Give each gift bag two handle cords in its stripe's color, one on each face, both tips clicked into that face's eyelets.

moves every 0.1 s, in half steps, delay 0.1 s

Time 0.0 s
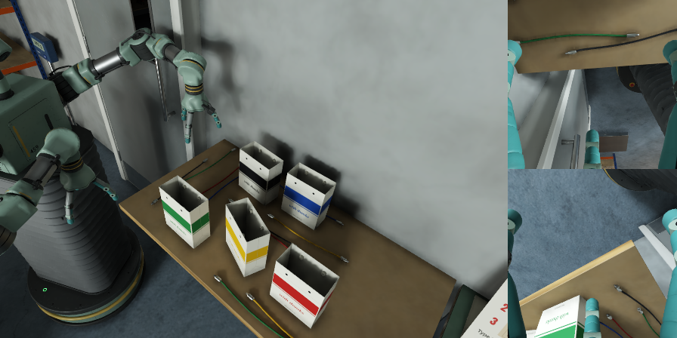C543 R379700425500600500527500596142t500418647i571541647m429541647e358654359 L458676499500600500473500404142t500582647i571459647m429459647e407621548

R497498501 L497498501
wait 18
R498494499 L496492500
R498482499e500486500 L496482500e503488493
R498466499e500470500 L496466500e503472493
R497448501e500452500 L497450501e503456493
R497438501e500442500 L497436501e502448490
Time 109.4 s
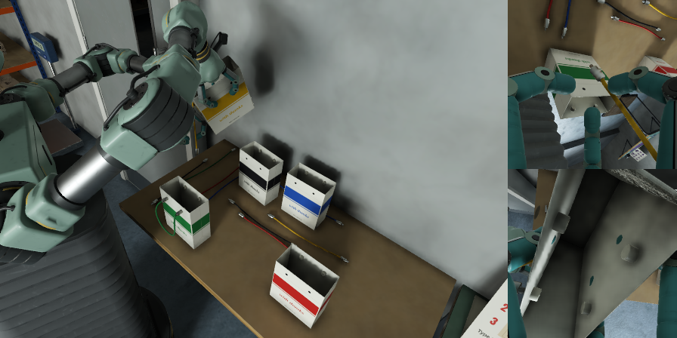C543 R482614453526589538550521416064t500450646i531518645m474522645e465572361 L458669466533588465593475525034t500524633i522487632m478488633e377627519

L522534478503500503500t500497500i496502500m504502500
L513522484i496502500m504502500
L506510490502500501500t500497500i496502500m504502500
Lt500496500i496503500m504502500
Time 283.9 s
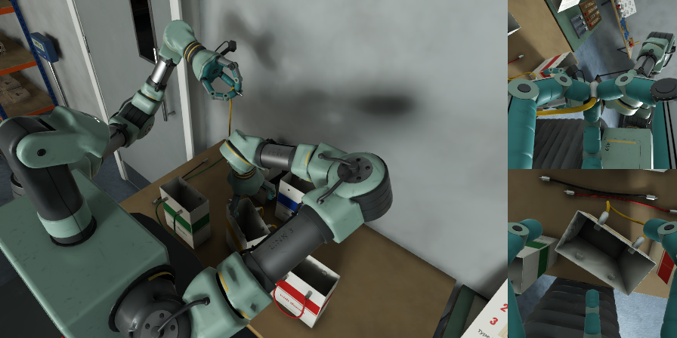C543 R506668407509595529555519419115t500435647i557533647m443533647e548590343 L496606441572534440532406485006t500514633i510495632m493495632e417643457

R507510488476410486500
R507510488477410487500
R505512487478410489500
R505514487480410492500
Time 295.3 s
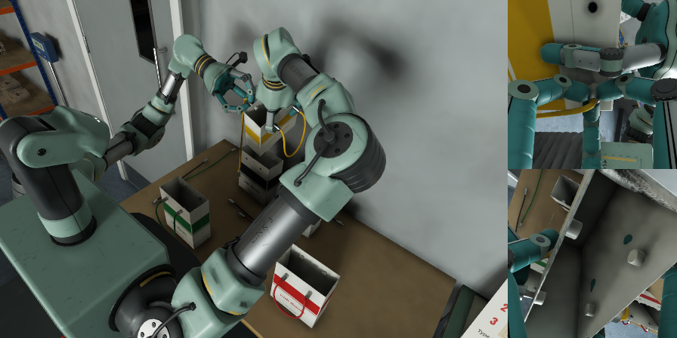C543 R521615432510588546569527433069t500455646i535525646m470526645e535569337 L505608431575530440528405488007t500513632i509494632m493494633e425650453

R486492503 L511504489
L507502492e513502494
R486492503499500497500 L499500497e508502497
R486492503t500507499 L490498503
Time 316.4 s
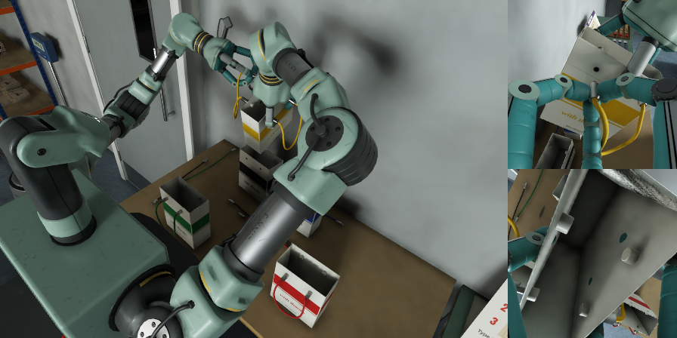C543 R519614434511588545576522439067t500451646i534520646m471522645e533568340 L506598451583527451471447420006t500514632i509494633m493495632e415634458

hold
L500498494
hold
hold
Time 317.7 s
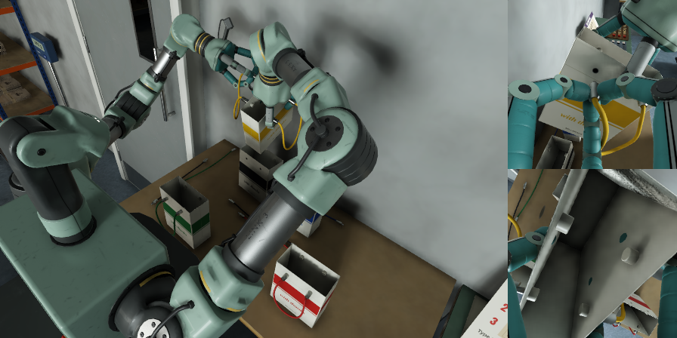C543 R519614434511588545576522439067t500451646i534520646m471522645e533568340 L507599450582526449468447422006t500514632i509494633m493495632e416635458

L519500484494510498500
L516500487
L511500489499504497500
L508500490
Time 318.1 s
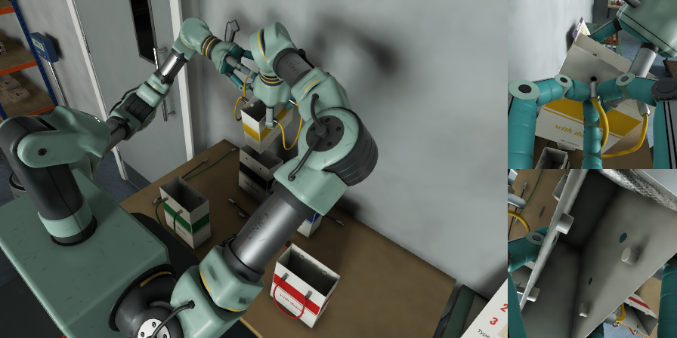C543 R520614434511588545576522439067t500451646i534520646m471522645e533568340 L510599448579523443462444426006t500514632i509494633m493495632e420635457

L506500490
hold
L503498493
hold
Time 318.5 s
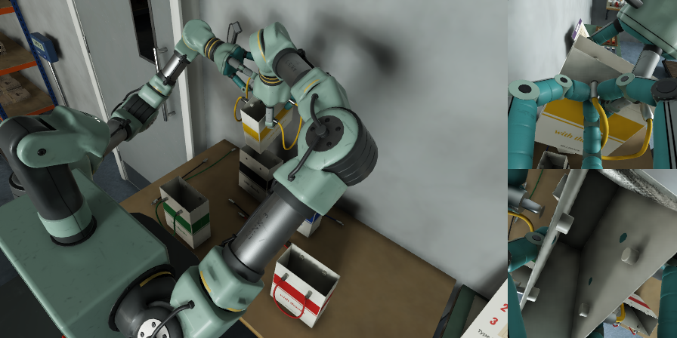C543 R519614434511588545576522439067t500451646i534520646m471522645e533568340 L512600447579522442461445426006t500514632i509494633m493495632e421636456

L500496494
hold
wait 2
L502498494
R501498496499498497500 L504498491
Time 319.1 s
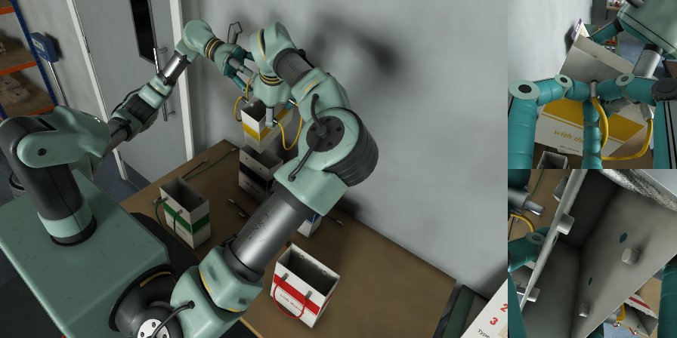C543 R519614434511588546576522439067t500451646i534520646m471522645e533568339 L512600447579522442461445426006t500514632i509494633m493495632e421636456

R503496497499494497500 L509500489
R505496498498490495500 L513500484
R505496498499488493500 L516502483t500485490i481512482m519512482
R503496499499488493500 L519502480t500484488i479513479m521513479
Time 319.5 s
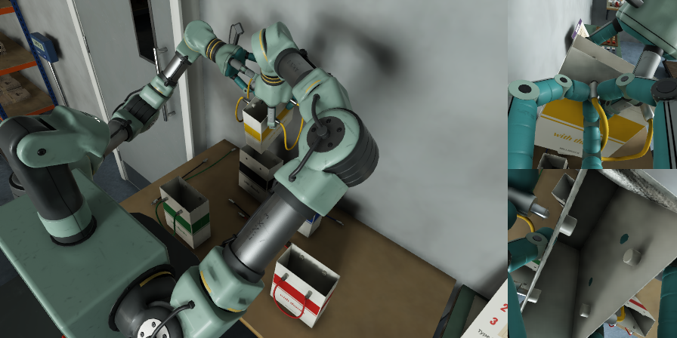C543 R520613434511588545578520441067t500452646i533522646m471522645e533569339 L513600446579522442461445426006t500514632i509494633m493495632e422636456

R503494499499488493500t500512498i497489499m503493499 L522504478t500482487i477514477m522514477
R500494500497488492500 L522504477
R499494502499490493500i498486499m505492499 L520506476
R495494502499492493500 L520506478
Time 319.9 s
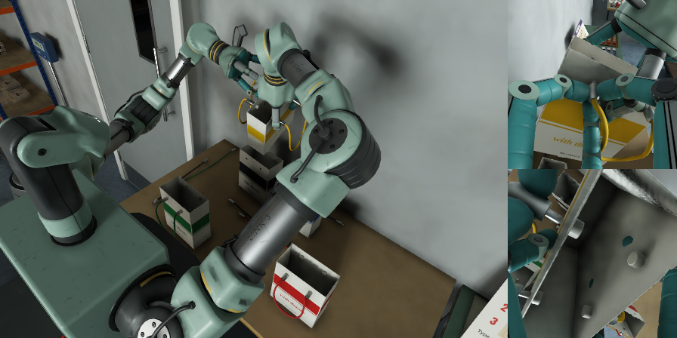C543 R522613434511588545582517446068t500454645i533525646m469524645e534569339 L516600444579522443462445426007t500514632i509493633m493495632e424637456

R495494502
Rt500510499i498484498m506492499 L510502485
hold
hold
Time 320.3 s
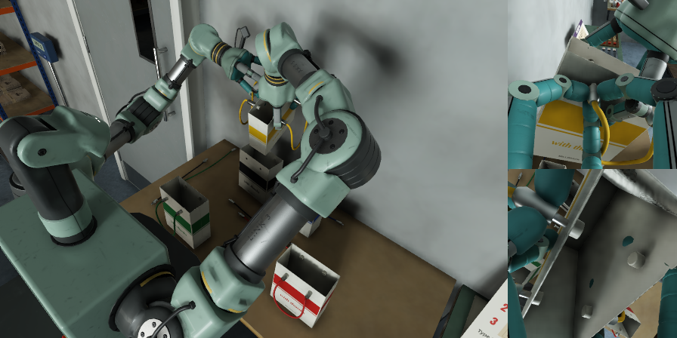C543 R522613434512588546583516447068t500454646i533525646m470524645e534569339 L517601444579522443462445426007t500514632i509493633m493495632e425637455

hold
hold
hold
Rm507493499
hold
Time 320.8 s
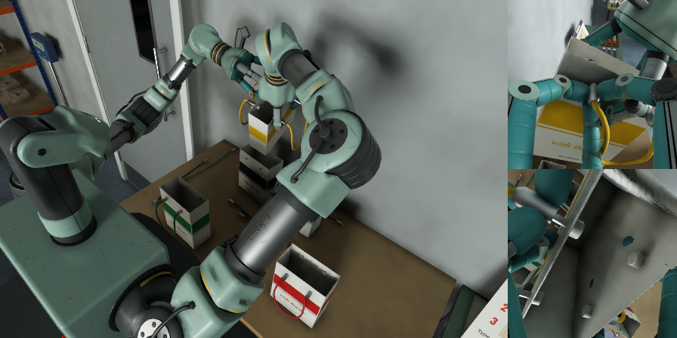C543 R522613434512588546583516447068t500454646i533525646m470524645e534569339 L517601444579522443462445426007t500514632i509493633m493495632e425637455

L509502484
hold
L511502483
L511502483
L511504483
L511504483501502503500
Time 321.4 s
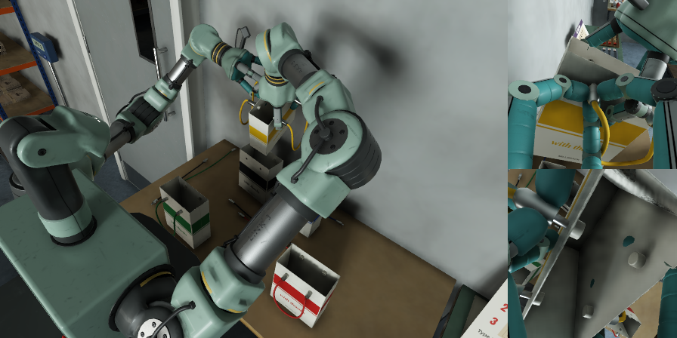C543 R523613434512588546583516447068t500455646i533525646m470525645e534569339 L517601443579521443462445426007t500514632i509493633m493495632e425637455

L509502484
R488494502499498497500 L503500488
R487494501498500499500t499508499i497482497m507493498 L496500494
R487494501498502499500 L487498499
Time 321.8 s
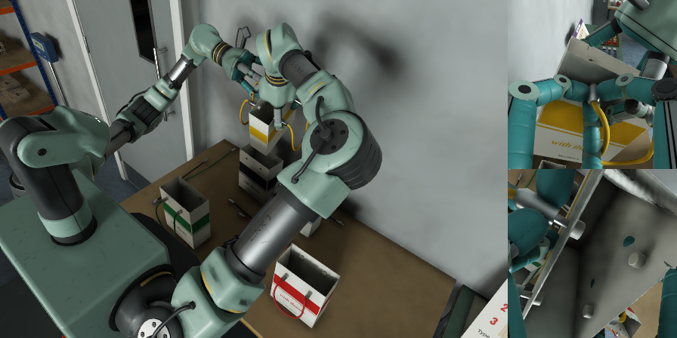C543 R523614434511588546583517447068t500455646i533525646m470525645e534569339 L517601443579522443462445426007t500514632i509493633m493495632e425637455

R487494501500502500500 L483494506
R489496500500504500500 L479492509
Ri496486498m505495499 L481494510
Ri496489499m503496500 L487496506t500484488i479514479m520513480
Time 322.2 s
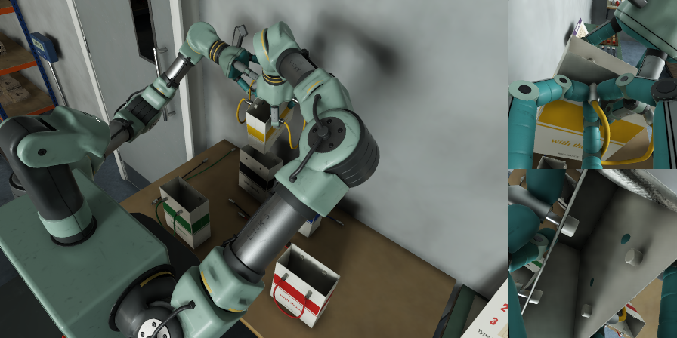C543 R521613435511588546582518445067t500452646i534521646m472523644e533569339 L515600445579522443462445426006t500514632i509493633m493495632e423636456

R500498496500502500500 L492496503t500486491i482512483m518511484
Lt500484489i480514480m520513481
Lt500482487i478515477m522514478
Lt500481486i477515475m523514476
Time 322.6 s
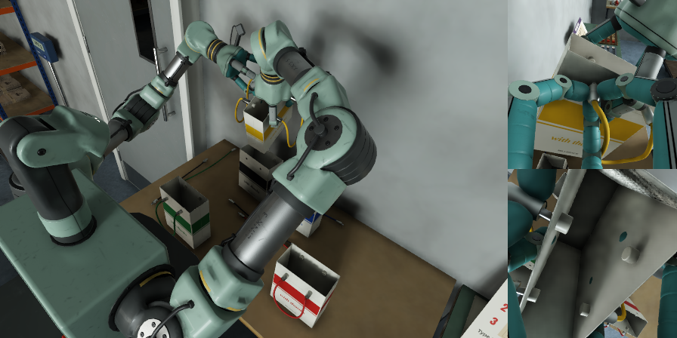C543 R520613435512588545581518444067t500451646i535519646m473522645e532568340 L513600446579523442462445426006t500514633i509493634m493495633e422636456

hold
Li476515475
Ri495492499m501498500 Lt500483487i478514477m521513478
Lt500494493i490507487m509506488
Lt500509500i509497497m489495498
Lt500518501i519491499m479489500
Lt500519501i521489501m477488501
Lt500511501i514492502m485492502
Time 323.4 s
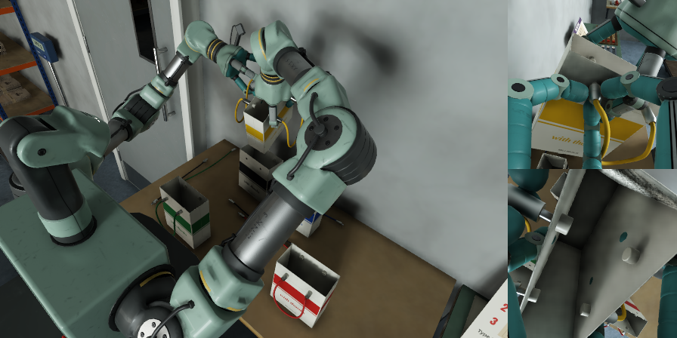C543 R520613435512588545581517444067t500451646i535520646m473523645e532568340 L513600446579523442462445426021t500522632i515491631m486491631e422636456

Lt500503499i505497500m495497500
Rm501496499 Lt500499500i501500500
hold
hold
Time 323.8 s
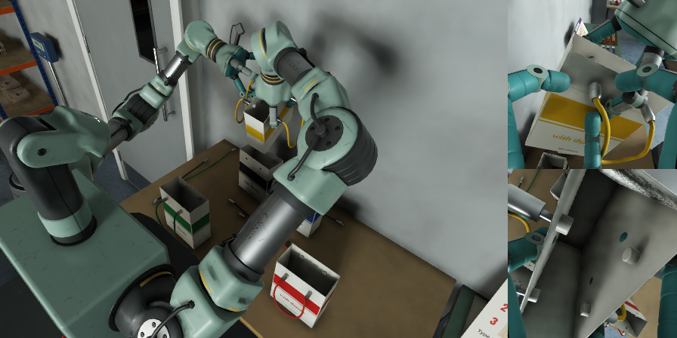C543 R521613435512588545581518444067t500451646i535520646m472523645e533568340 L513600446579523442462445426049t500532633i528484632m472484632e422636456

hold
L497496497
L488494502
R502498494 L474492511
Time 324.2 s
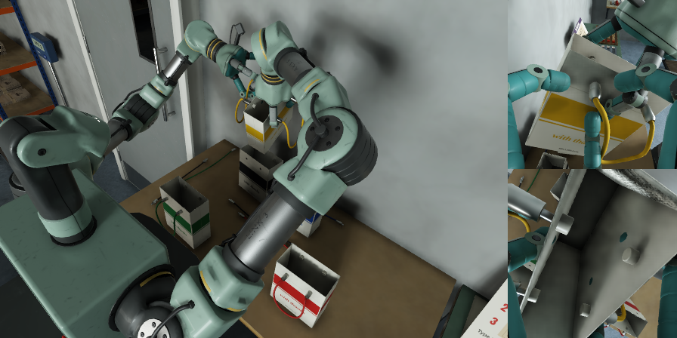C543 R521613435512588545581518444067t500451646i535520646m472522645e533568340 L513600446579523442462445426048t500532633i528484632m472484632e422636456

R506500491500498500500 L458492520502500501500e478496506
R515504484 L441496524508500501500
R520516476496492499500 L432510520518500503500
R521540463490484494500 L426530507538498507500
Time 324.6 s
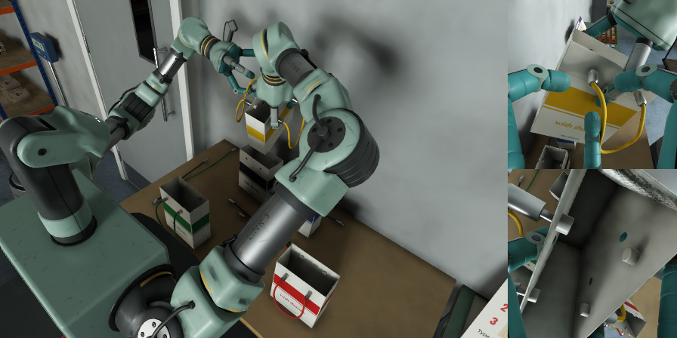C543 R522614434512588545581518445067t500451646i535520646m472522645e534569339 L507599449579524443462445425048t500532633i528484632m472484632e418635457

R511568451482470491500 L421554492558498512500
R493600441474456485500 L413576480577500518500
R478624437467442485500m501495500 L408592472588504522500
R466638435465434486500 L405600468595508527500
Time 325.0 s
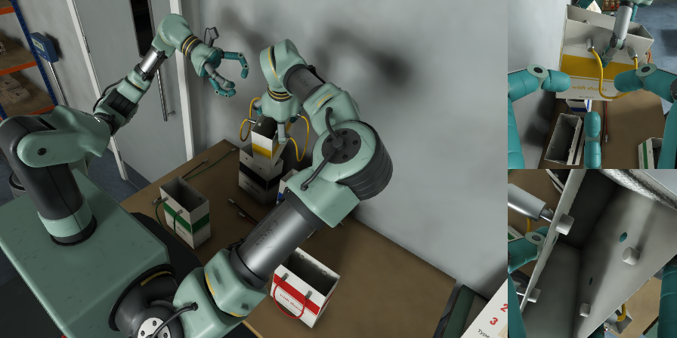C543 R524624427510592539589509456067t500451646i535520646m472522645e539572336 L494608450577543454465467412048t500532633i528484632m472484632e403634460

R461644435464430488500e521546528 L403604468596512530500t500499500i498500500m501501500
R461646435465428490500 L404604470596514534500t500496499i494503498m506503498
R461646437466428493500 L407602469591516537500t500499499i498501500m502501500e428470492
R461646437467430497500 L417592471581516535500t500498499i496502499m504502499e447472492
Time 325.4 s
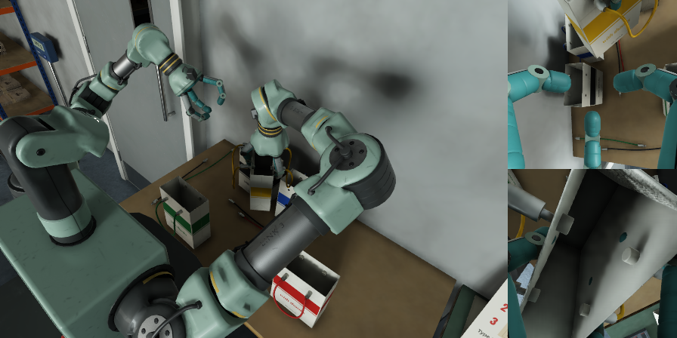C543 R518649416506597522600495495067t500451646i534520646m472522645e543579339 L477627447566574484462514409045t500530633i526485632m474485632e385629460

R465646443470436501500 L432576475565514531500t500499500i500500501m500500501e468480494
R472644452475446503500 L452552481547510523500e483480495
R480636464481460503500 L471532486528506516500m500500501
R487616478490476503500 L486512492
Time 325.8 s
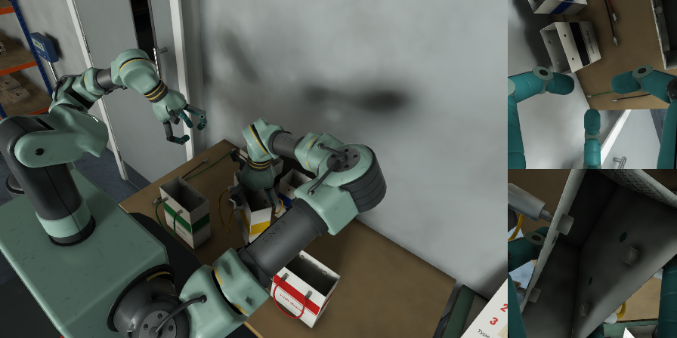C543 R511675406501600505594497535067t500451646i534520646m472522645e545591347 L464642444551585514450543425041t500529632i524486632m476486632e377625459

R494592487
R498568495
R500548496
R499534497
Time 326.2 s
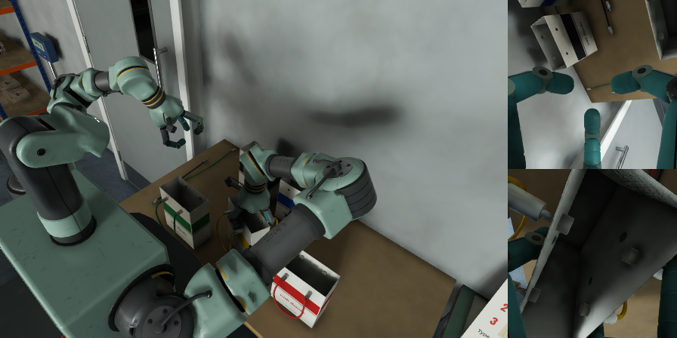C543 R510694403500600500589500545067t500451646i534520646m472522645e547602352 L462644443548586518448545428041t500528632i524486632m476486632e376624459

R500524496t500507499i497495499m501497499
R499514497t500501500i500499500m500499500
R501506496t500499500i501501501m499501501
Rt500498500i502501501m498501502
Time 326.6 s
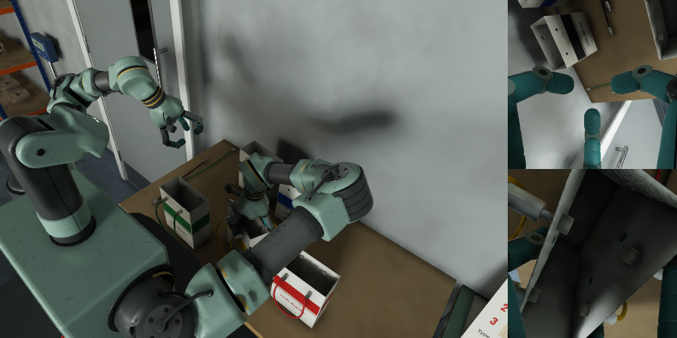C543 R509699403500600500590500545068t500450646i535520646m472522645e547606354 L462644443548586518448545428040t500528632i524486632m476486632e376624459

Rt500497500i503501501m497502502
Rt500495500i508504500m491504501
Rt500486500i519510500m478509500
Rt500477499i526514499m468513499
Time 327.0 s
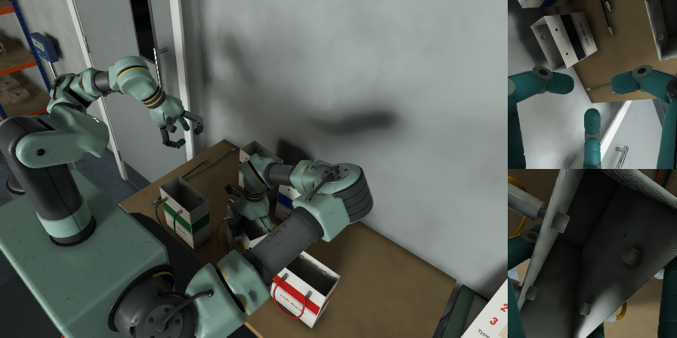C543 R510699403500600500590500544078t500445646i539522647m467525647e547606354 L462644443548586518447545428040t500528632i524486632m476486632e376624459

Rt500483500i520511499m475510499
Rt500494500i510506499m487505499
hold
hold
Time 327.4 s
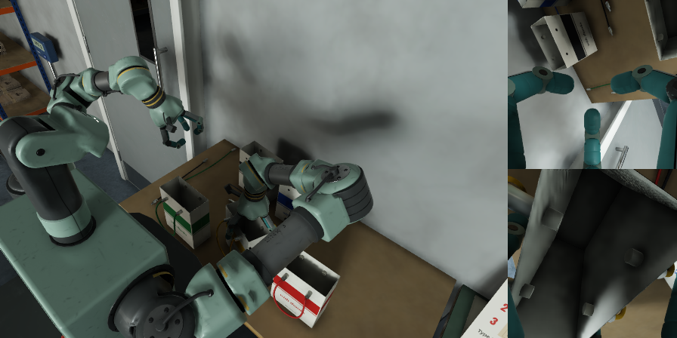C543 R510699403500600500590500544130t500425646i563536647m438537647e547606354 L462644443548586518447545428040t500528632i524486632m476486632e376624459

hold
R499482497
R499462497
R499426497
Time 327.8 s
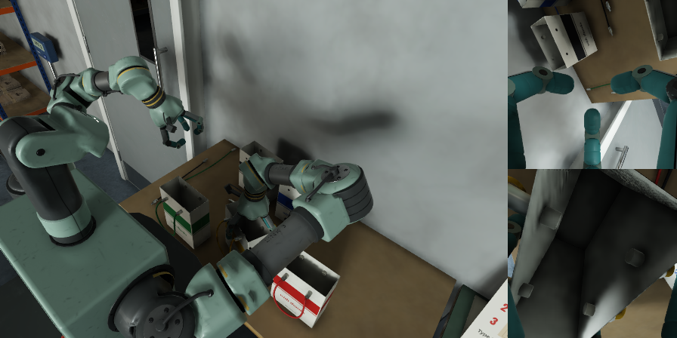C543 R510699403500600500590500544130t500427646i563536647m437537647e547606354 L462644443548586518447545428040t500528632i524486632m476486632e376624459

R500398496t500505500i496498500m503498500
R501382496t500512500i489494500m510494500
R504384495t500512500m510494500 L500498496
R511410494500504500500t500508500i490494500m510494500
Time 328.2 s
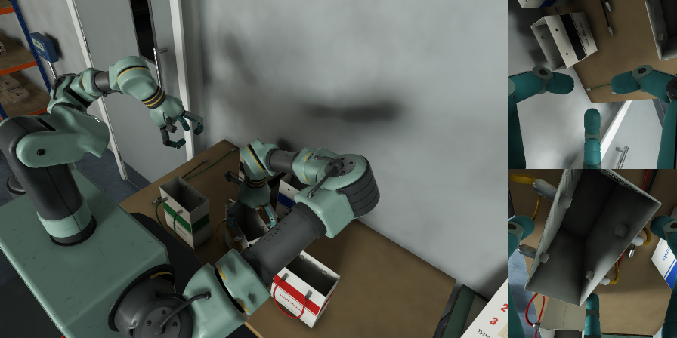C543 R510684403500600501590500544120t500432647i559534647m441534647e546596350 L462644443548586518447545428040t500528632i524486632m476486632e376624459

R518440492500508500500t500505500i489494500m510494500
R525472491498512499500t500504500i489494500m510494500
R534488490500514500500t500506500i489494500m510494500
R537498489500514500500t500508500i490494496m510494497
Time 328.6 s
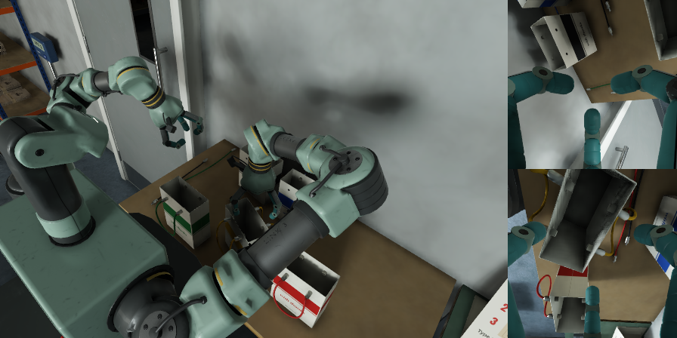C543 R512672403500600500591500541094t500442646i545526647m454527647e546589345 L462644443548586518448545428040t500528632i524486632m476486632e376624459

R539498488500516500500t500509500i490494492m510494493
R538498487500516500500t500508500i489493487m510494490
R539498488500516500500t500511496i490494490m511494489
R538498487500514500500t500512492i490494494m510494493
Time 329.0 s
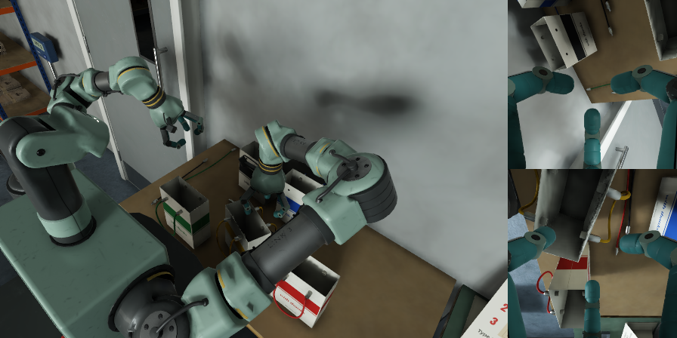C543 R519672401500600500595500533066t500452646i532518639m467519640e549590341 L462644443548586518447545428040t500528632i524486632m476486632e376624459

R539498488500514500500t500512489i491495498m509494496
R539498490500516500500t500512490i495497499m508495499
R539498490500516500500t500509494i495497500m505497499e508500486
R539498488500516500500t500507497m504498500
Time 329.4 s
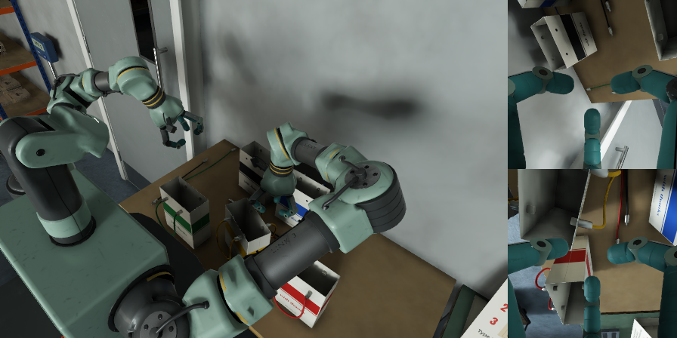C543 R525672400500600500597500524039t500467635i521512633m478512633e551590337 L462644443548586518447545428040t500528632i524486632m476486632e376624459

R538498487501516498500t500505499i498499500m502499500
R538498487501516498500t500505500
R537498489501516498500t500504500
R539496490500514500500t500503499i498499499m502499499
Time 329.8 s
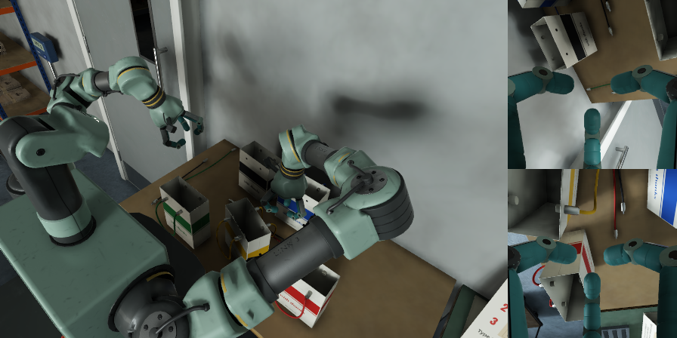C543 R532672398500600500599500514029t500475633i518511633m482510633e553590334 L462644443548586518447545428040t500528632i524486632m476486632e376624459

R539498490500516500500t500504498i495497497m505498497
R539500488500516500500t500501500i500501500m500501500
R538506487500516500500i502501501m498501501
R538524487500514500500
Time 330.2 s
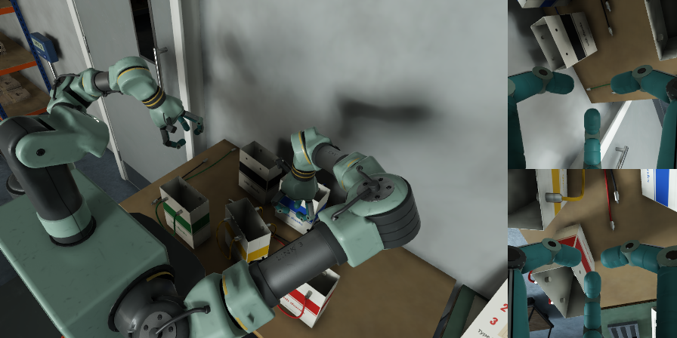C543 R539672397500600500600500505022t500479631i516509631m485509631e554591331 L462644443548586518447545428040t500528632i524486632m476486632e376624459

R537550489500516500500
R539584490500516500500
R539614490500516500500
R539634490500516500500
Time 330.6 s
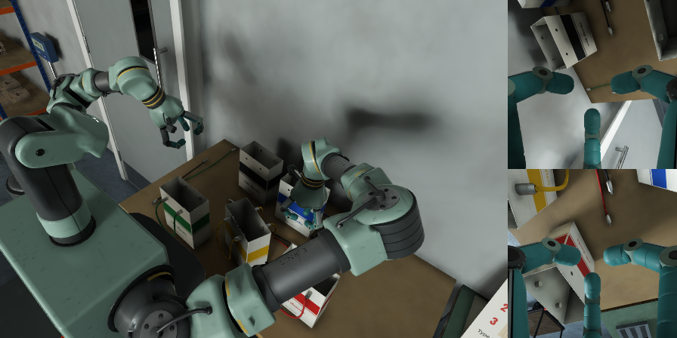C543 R546679395500600500600500496026t500479632i518510633m482510633e557596329 L462644443548586518448545428040t500528632i524486632m476486632e376624459

R537642489501516498500
R535638488501514498500
R530628489503512499500
R525600491502510501500e510584506
